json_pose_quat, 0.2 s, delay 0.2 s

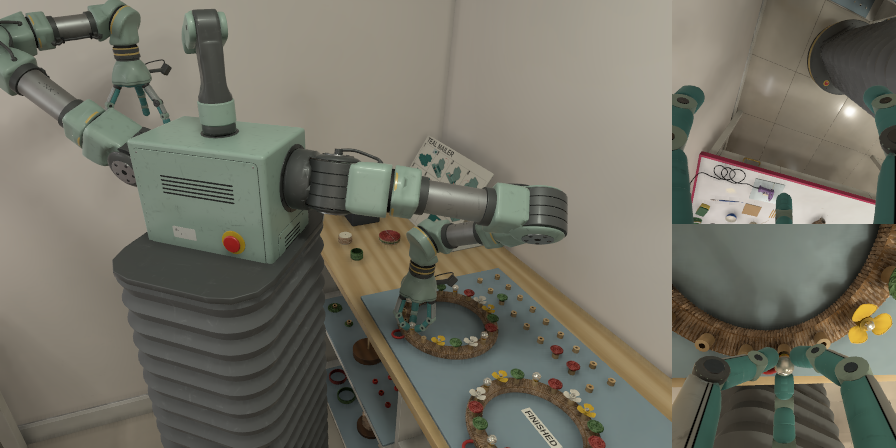R 227 -350 880, -6 5 -100, -99 -13 5, 14, tips 0 -14 146, 13 7 147, -13 8 146. L 264 399 1318, 0 0 -100, 0 -100 0, 142, tips 0 82 147, 71 -41 147, -71 -41 147. Base. Camera -695 -488 1657, 83 30 -48, 34 -94 -1
{"right": {"position": [0.227, -0.350, 0.880], "rotation": [0.000, 0.751, -0.659, -0.041], "gripper": 0.014, "thumb": [0.000, -0.014, 0.146], "index": [0.013, 0.007, 0.147], "middle": [-0.013, 0.008, 0.146]}, "left": {"position": [0.264, 0.399, 1.318], "rotation": [0.001, 1.000, 0.000, -0.001], "gripper": 0.142, "thumb": [0.000, 0.082, 0.147], "index": [0.071, -0.041, 0.147], "middle": [-0.071, -0.041, 0.147]}, "base": [0.000, 0.000, 0.000]}

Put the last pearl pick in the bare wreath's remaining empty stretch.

{"right": {"position": [0.227, -0.351, 0.879], "gripper": 0.020, "thumb": [0.000, -0.018, 0.146], "index": [0.017, 0.009, 0.147], "middle": [-0.017, 0.010, 0.146]}, "left": {"rotation": [0.001, 1.000, 0.000, 0.000]}}
